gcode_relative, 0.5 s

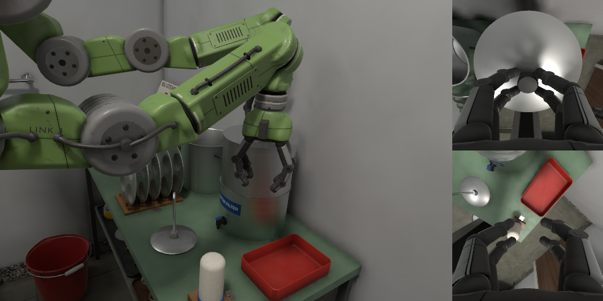R 478 -187 1046, 1 0 -100, 62 -78 0, 42, tips 18 -29 146, 18 29 147, -18 29 147, -18 -29 147. L 630 5 1089, 0 0 -100, 0 -100 0, 23, tips 18 19 147, 18 -20 146, -18 -20 146, -18 20 146. Base. Camera 96 -605 1319, 53 77 -36, 83 -55 6

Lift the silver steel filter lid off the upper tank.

T1 G91 G1 X0.0 Y0.0 Z0.0 A0.0 B0.0 C0.0 S42.5
T2 G91 G1 X0.0 Y0.0 Z0.0 A0.0 B0.0 C0.0 S7.6
T2 M100 (thumb) 0.1 -9.2 -2.6
T2 M100 (index) 0.0 10.5 -3.7
T2 M100 (middle) 0.0 10.8 -3.5
T2 M100 (ring) 0.0 -10.8 -3.6
